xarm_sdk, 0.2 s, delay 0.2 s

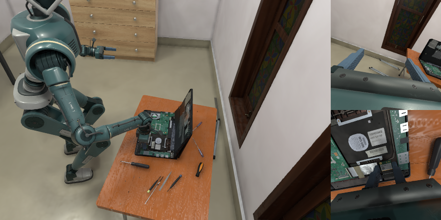R 392 -351 25, 0 -1 -100, -40 -92 0, 33. L 357 358 188, 97 -25 -8, -24 -97 8, 110. Base. Camera 207 -1085 1069, 26 65 -71, 95 -32 5
right.set_servo_cartesian([391.7, -350.8, 25.4, 179.8, -0.2, -23.7])
right.set_gripper_position(253)
left.set_servo_cartesian([356.5, 358.2, 187.8, 137.7, -83.4, 28.1])
left.set_gripper_position(850)
base.move(0.0, 0.0, 0.0)

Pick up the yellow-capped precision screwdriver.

right.set_servo_cartesian([391.3, -350.6, 46.3, 179.5, -0.3, -23.7])
left.set_servo_cartesian([356.5, 358.2, 188.0, 137.7, -83.5, 28.1])
base.move(0.1, 0.1, 0.0)
